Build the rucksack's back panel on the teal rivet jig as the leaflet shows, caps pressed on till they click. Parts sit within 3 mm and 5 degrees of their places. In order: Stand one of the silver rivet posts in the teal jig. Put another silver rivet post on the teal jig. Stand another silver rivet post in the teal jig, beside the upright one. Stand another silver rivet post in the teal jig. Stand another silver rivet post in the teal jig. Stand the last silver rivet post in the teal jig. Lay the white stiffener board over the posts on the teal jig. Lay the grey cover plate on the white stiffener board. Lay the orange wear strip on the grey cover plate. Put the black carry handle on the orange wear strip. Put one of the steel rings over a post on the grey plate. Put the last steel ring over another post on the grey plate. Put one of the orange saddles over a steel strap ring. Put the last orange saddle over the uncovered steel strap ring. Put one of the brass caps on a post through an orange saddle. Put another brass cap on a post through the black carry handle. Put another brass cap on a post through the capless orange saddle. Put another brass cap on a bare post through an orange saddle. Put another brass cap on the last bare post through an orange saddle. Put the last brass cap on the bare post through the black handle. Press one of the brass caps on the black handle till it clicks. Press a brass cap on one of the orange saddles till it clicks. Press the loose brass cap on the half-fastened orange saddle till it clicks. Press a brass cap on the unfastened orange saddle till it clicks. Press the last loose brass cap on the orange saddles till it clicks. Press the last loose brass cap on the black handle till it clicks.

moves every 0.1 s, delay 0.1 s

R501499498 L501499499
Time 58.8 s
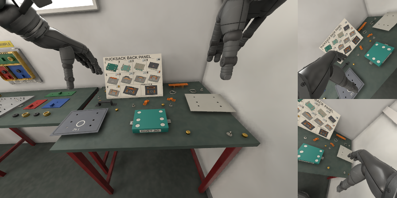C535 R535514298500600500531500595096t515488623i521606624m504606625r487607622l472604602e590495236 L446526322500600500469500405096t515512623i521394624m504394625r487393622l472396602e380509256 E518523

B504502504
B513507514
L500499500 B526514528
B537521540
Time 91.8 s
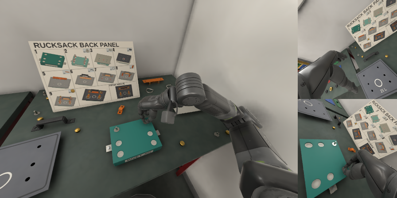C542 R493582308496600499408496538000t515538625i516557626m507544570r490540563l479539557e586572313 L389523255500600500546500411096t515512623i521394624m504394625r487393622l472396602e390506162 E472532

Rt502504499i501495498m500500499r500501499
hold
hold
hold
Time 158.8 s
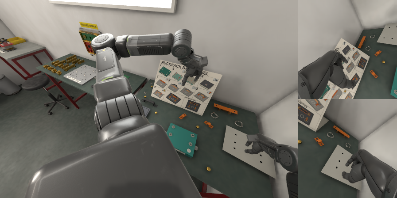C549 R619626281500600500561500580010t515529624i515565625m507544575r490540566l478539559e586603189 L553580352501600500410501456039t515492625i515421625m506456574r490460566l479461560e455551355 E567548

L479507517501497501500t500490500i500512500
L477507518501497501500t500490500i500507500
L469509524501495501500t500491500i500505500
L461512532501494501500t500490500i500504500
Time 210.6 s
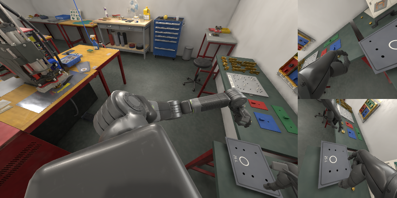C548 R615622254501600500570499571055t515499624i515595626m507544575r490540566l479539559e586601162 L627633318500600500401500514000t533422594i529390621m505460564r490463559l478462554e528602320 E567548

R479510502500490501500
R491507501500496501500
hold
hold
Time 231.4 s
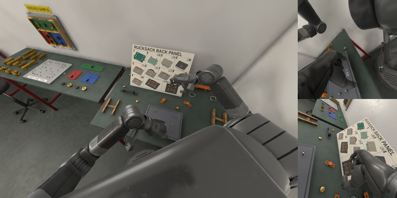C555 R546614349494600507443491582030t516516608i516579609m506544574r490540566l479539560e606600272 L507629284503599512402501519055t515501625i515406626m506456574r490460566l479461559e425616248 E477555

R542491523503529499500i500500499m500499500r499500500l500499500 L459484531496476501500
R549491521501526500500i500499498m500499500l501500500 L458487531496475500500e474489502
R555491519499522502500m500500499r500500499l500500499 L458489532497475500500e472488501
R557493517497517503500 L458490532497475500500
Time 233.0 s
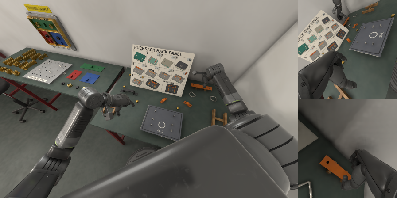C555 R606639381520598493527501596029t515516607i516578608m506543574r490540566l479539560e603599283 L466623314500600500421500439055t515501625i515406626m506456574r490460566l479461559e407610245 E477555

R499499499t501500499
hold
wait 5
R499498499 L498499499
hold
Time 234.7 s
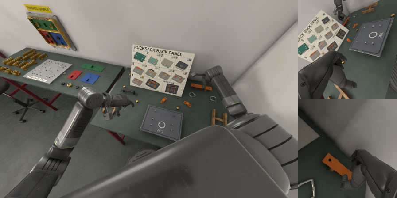C555 R605641379520598494529500596029t517516607i516578608m506543574r490540566l478539560e603600281 L466623314500600500421500439055t515501625i515406626m506456574r490460566l479461559e407610245 E477555

R498510498500501500500
R499511499 L499500500
R499509500
R500506499
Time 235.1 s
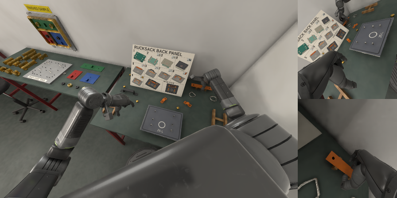C555 R605645378520598494530500595029t517516607i516578608m506543574r490540566l478539560e601602280 L466623315500600500421500439055t515501625i515406626m506456574r490460566l479461559e407610245 E477555

hold
hold
R499498500
hold
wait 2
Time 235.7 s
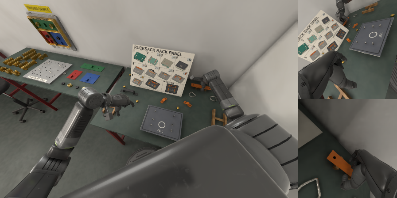C555 R605646378520598494530500595029t517516607i516578608m506543574r490540566l478539560e601602280 L466623315500600500421500439055t515501625i515406626m506456574r490460566l479461559e407610245 E477555

Rt500506500i501494500
Rt501511500i502489500
Rt500503500i500498500r500500499
Rt500503499i500498499m500500497r500500497l501500498
Rt499496499i500498499m500501500r500501500l501500500
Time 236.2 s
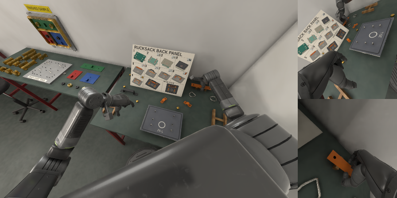C555 R605646378520598494530500595020t517523607i517572608m506543574r490540565l479539559e601602280 L466623315500600500421500439055t515501625i515406626m506456574r490460566l479461559e407610245 E477555

Rt500499499i501494499m500500499r500501499l500500499
Rt501500500i500499500m500500502r500500501l500500501
Rt501504501i500497501r500500501
Rt500500501i500500501
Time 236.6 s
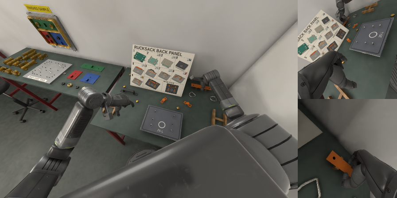C555 R605646378520598494530500595018t517523606i517568607m506543574r490540566l479539559e601602280 L466623315500600500421500439055t515501625i515406626m506456574r490460566l479461559e407610245 E477555

Rt500501499i501497499m500500499r500500499l500500499
Rt500503499i501496498m500500497r500500497l500500497
Rt500504499l501500497
Ri500496499m500500497r500500497
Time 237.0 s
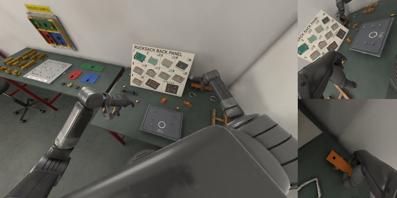C555 R605646378520598494530500595018t517523606i518568607m506543572r490540563l479539557e601602280 L466623315500600500421500439055t515501625i515406626m506456574r490460566l479461559e407610245 E477555

Rm500500497r500500497l501501498
Rm500500497l500500498
Rm500500497r500500497l500500498
Rm500500497l500500498
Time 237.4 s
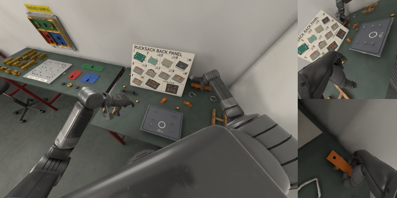C555 R605646378520598494530500595017t517524607i517568608m506544568r490540560l479539555e601602280 L466623315500600500421500439055t515501625i515406626m506456574r490460566l479461559e407610245 E477555

hold
R500496499m500501497r500501498l500501499
R500490499
R501478499500499500500
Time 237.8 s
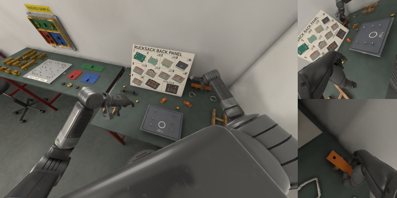C555 R605644378520598494530500595018t517524607i517568608m506544565r491541558l479540553e602602280 L466623315500600500421500439055t515501625i515406626m506456574r490460566l479461559e407610245 E477555

R501466499500498500500i501495498r499501499l500501499
R500453497499495500500t500502499
R496444496499491500500t500501499i501496499m500500501r500501501l500500501
R488441494498485500500m500499502r500500502 L499499499
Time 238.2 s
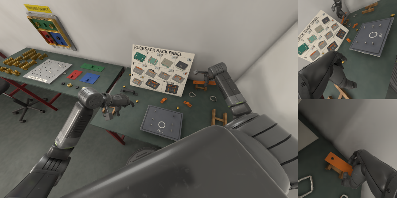C555 R605628377520598495523500597018t517524607i517568608m506545564r490542558l478541552e607596281 L466623315500600500421500439055t515501625i515406626m506456574r490460566l479461559e407610245 E477555

R480443491498481499500m500499503
R472448489498476498500l501499501
R464453488498473497500i500496498
R458461487499471496500t500502499
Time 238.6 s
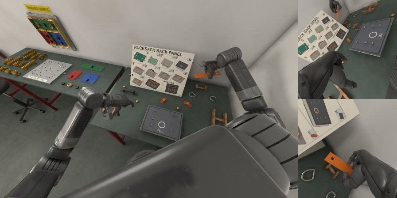C555 R595607374524597499492503600017t517524607i517568608m506544567r490541559l479540554e612587283 L466623315500600500421500439055t515501625i515406626m506456574r490460566l479461559e407610245 E477555

R453469486500470496500i501495498m500501499r500500499l500501499
R449476485501469496500t500503498i501495498m500501498r500501499
R448482485502469496500r500501498
R447488485504469497500m500500498l500500499
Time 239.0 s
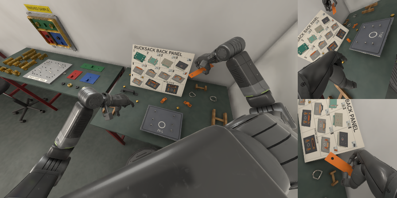C555 R578597369528596510457503590018t517524607i517568608m506545566r490542559l478541553e614583284 L466623315500600500421500439055t515501625i515406626m506456574r490460566l479461559e407610245 E477555

R446492485505469497500
R446496484505470498500
R446499484505470498500
R447501483506470499500
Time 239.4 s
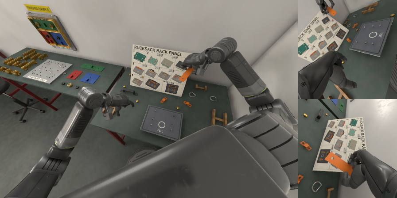C555 R555595363524593529420501560017t518524607i517568608m506544564r490542558l478541552e614581288 L466623315500600500421500439055t515501625i515406626m506456574r490460566l479461559e407610245 E477555

R448503483506470500500
R450506483505470501500
R451507483505469501500
R453509482505469502500
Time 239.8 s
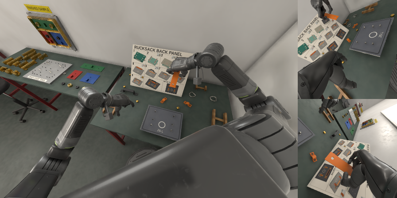C555 R534597357509590543402499522017t518524607i517568608m506544564r490542558l478541552e611583291 L466623315500600500421500439055t515501625i515406626m506456574r490460566l479461559e407610245 E477555

R456511481504469502500
R460513480502469502500
R463514480501469502500
R468516479500469502500e482516508
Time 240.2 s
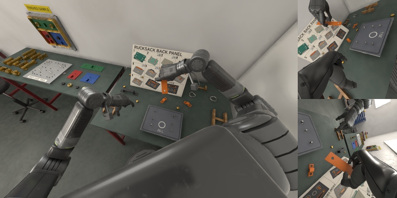C555 R517602349487588546402497479017t518524607i517568608m506544564r490542558l478541552e605587295 L466623315500600500421500439055t515501625i515406626m506456574r490460566l479461559e407610245 E477555

R474518478499469501500e482516507
R482520477498469500500
R489522475497469498500
R497524473495470496500
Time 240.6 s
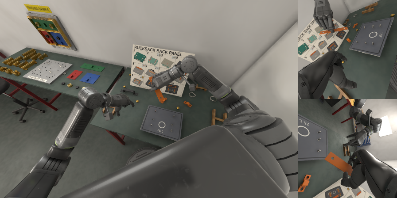C555 R509610340470589534420496441017t518524607i517568608m506544564r490542558l478541552e599592298 L466623315500600500421500439055t515501625i515406626m506456574r490460566l479461559e407610245 E477555

R505526471495470493500t499502499
R513529470495471491500t498501499i500496499m500500501r500500501l501500501
R520531469495472489500m500500502
R525532468495475488500i501496498r500499502
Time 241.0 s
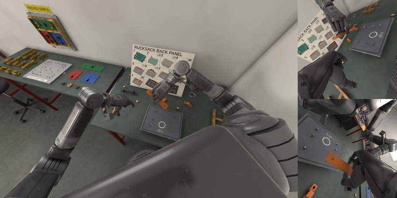C555 R513623327470594515450498414018t516524607i517568608m506544565r490542558l479541553e597593299 L466623315500600500421500439055t515501625i515406626m506456574r490460566l479461559e407610245 E477555

R527531469497479488500t500502499i501495498r500500501
R521526474498486491500
R514519481499492494500t500503499m500500499r500501499l500500499
R506510490t500502498
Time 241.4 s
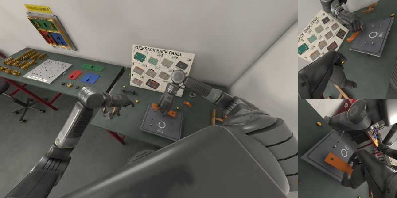C555 R522634317479598506470500405018t517524607i517568608m506544566r490542559l479541553e599593297 L466623315500600500421500439055t515501625i515406626m506456574r490460566l479461559e407610245 E477555

R502503496t500501499i501496499
Rm500500501r500499501l500500501
Rm500500502
Ri500497498l501499502
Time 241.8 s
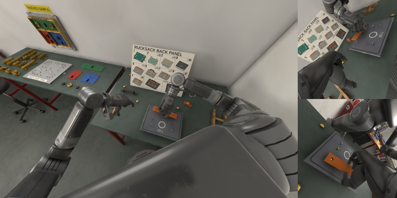C555 R523635316480598506470500405018t517523607i518568608m506544566r490542559l478541553e599593297 L466623315500600500421500439055t515501625i515406626m506456574r490460566l479461559e407610245 E477555

hold
hold
R497503500494503497500
R495508501489506495500
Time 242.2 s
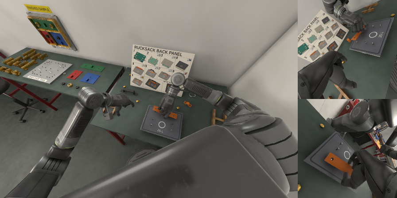C555 R523635316482598504469498405018t517523607i517568608m506544567r490541560l479540555e598593297 L466623315500600500421500439055t515501625i515406626m506456574r490460566l479461559e407610245 E477555

R495510501490505496500
R498510500
R499509500
R500507499
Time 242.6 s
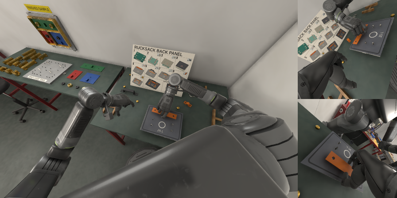C555 R522639316485599496464490407017t517524606i517568607m506544567r490541560l479540555e595596298 L466623315500600500421500439055t515501625i515406626m506456574r490460566l479461559e407610245 E477555

R500507499
R500507499
Rt500502499i500498500
Rt500502500i500498500
